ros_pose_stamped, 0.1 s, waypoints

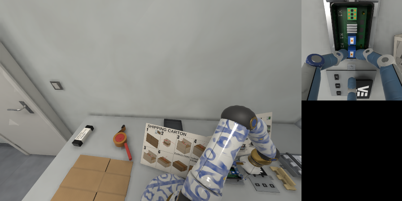R 197 -437 900, 1 0 -100, 76 -65 1, 46, tips 0 -16 147, 13 8 147, -53 31 146. Base. Camera 26 140 1631, 80 -10 -60, -13 -99 0
pose: {position: {x: 0.1966, y: -0.4374, z: 0.8999}, orientation: {x: 0.907, y: 0.421, z: 0.004, w: 0.002}}
gripper: {position: 0.0455}
thumb: {thumb_x: 0.0000, thumb_y: -0.0158, thumb_z: 0.1466}
index: {index_x: 0.0129, index_y: 0.0078, index_z: 0.1466}
middle: {middle_x: -0.0530, middle_y: 0.0310, middle_z: 0.1465}
base: {forward: 0.0000, left: 0.0000, turn_left: 0.000}

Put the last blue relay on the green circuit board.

pose: {position: {x: 0.1975, y: -0.4375, z: 0.8960}, orientation: {x: 0.898, y: 0.441, z: 0.005, w: -0.008}}
gripper: {position: 0.0428}
thumb: {thumb_x: 0.0000, thumb_y: -0.0131, thumb_z: 0.1460}
index: {index_x: 0.0109, index_y: 0.0054, index_z: 0.1457}
middle: {middle_x: -0.0532, middle_y: 0.0312, middle_z: 0.1464}
base: {forward: 0.0002, left: -0.0002, turn_left: 0.000}
